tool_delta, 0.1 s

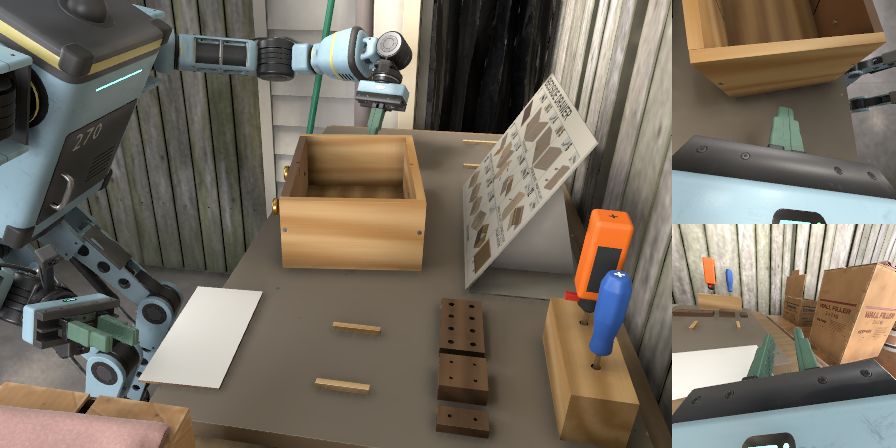R -276 456 566, 82 -11 -56, -56 -35 -75, 27. L 80 422 1246, -26 79 -55, -90 0 43, 0. Base. Camera 551, 0 46 89, 100 0 0

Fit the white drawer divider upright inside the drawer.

R497490485513510475500 L500500500
